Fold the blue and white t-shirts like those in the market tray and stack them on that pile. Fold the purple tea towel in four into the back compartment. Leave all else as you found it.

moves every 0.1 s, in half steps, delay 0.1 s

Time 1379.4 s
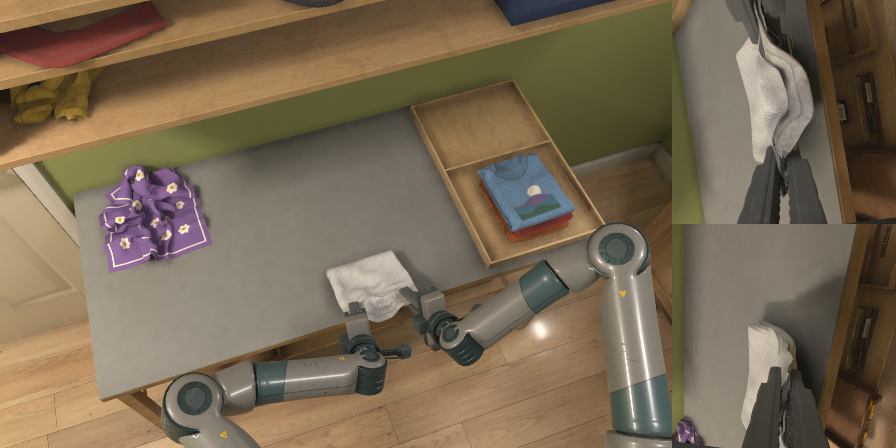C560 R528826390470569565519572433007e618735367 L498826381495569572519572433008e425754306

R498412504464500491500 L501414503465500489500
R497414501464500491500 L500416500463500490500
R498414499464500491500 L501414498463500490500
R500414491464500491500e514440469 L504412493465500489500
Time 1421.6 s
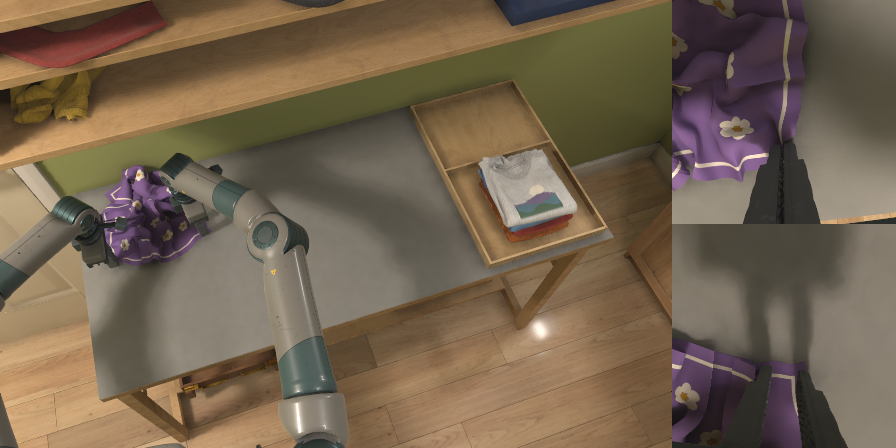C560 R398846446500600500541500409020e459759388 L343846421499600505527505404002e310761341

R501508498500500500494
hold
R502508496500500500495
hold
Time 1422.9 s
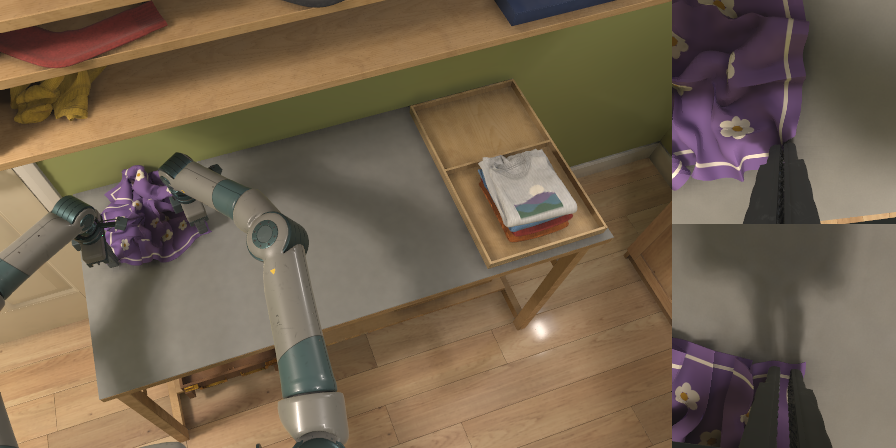C560 R398846446500600500542500409010e459759388 L343846421499600504527505404002e310761341

R501500498500500500504
R502496496
R502490496500502500516
R502486496500506500500
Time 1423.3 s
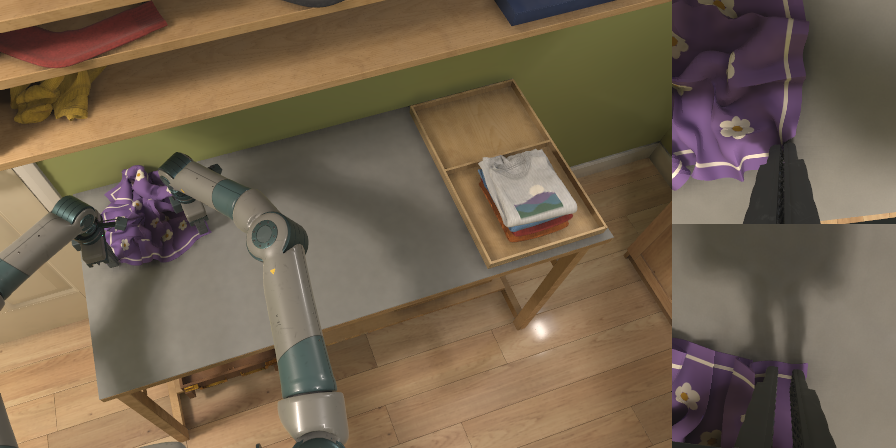C560 R398845446500600500541500409030e459759388 L343846421499600505527505404002e310761341

R502484496500508500520
R501486494500508500500
R502486492500508500500
R502490492500508500500
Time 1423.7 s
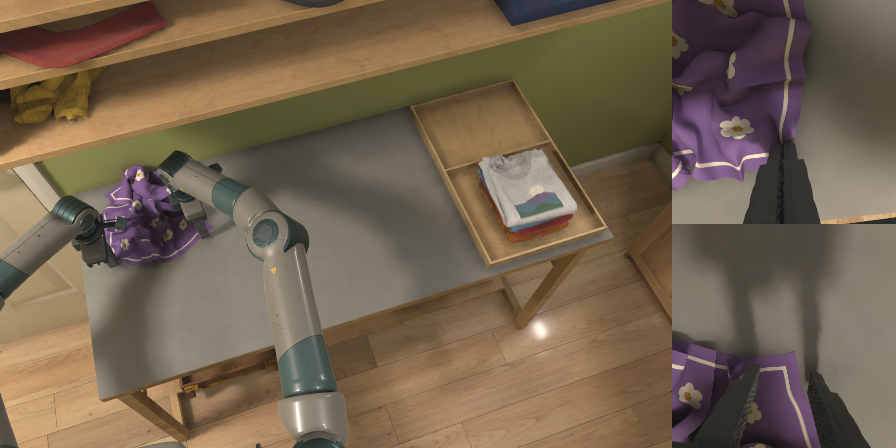C560 R398843445500600500538500408050e459758388 L343846421499600504527505404002e310761341

R503492495
hold
hold
hold
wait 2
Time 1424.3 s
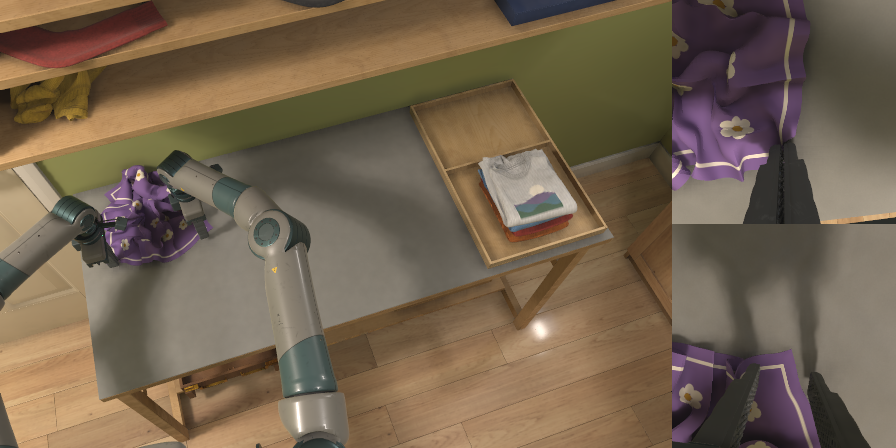C560 R398843445500600500535500406050e460757388 L343846421499600505527505404002e310761341

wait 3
R503498499500494500500
R504498500500488500497
R508498502500478500500
R510500503502470501500
R510500503502466501500
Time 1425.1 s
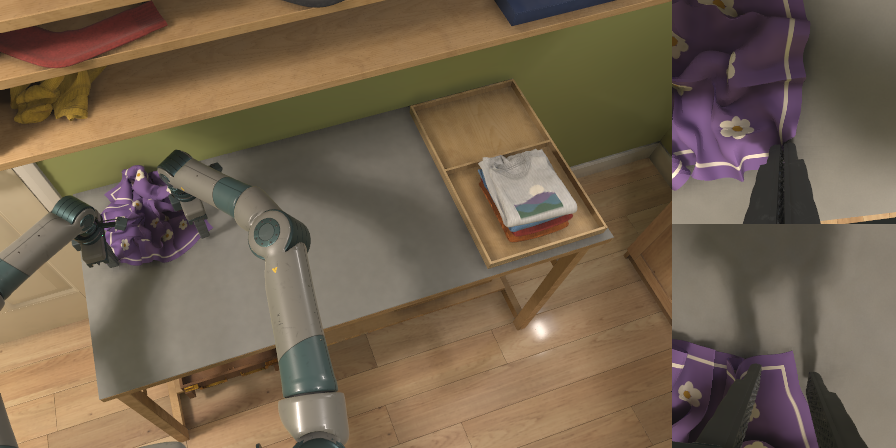C560 R399843445500600500542500409047e461757388 L343846421499600505527505404002e310761341

R510500503500464500497
R506502501500468500500
R504506500500474500500
R503510499500484500500
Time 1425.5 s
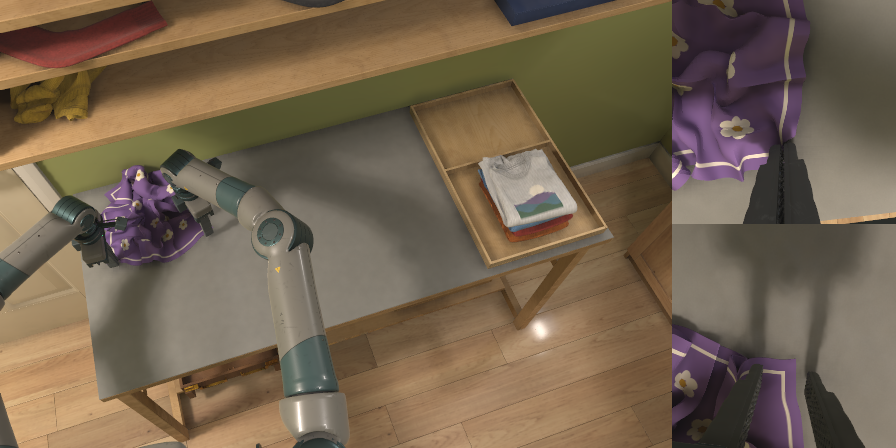C560 R400843446500600500559500419044e462758389 L343846421499600505527505404002e310761341

R501512498
R501508498
hold
hold
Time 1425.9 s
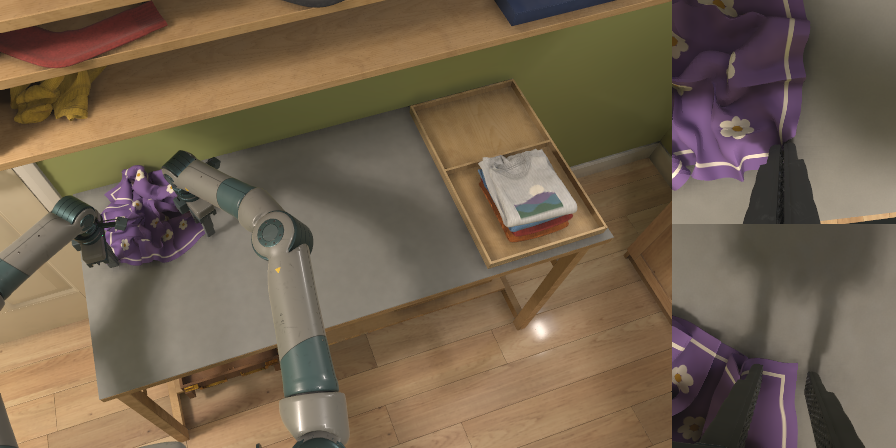C560 R400845446500600500563500422044e461759389 L343846421499600505527505404002e310760341

hold
R502500496
R502504496501500498500
R502506496
R502508496
R501506498
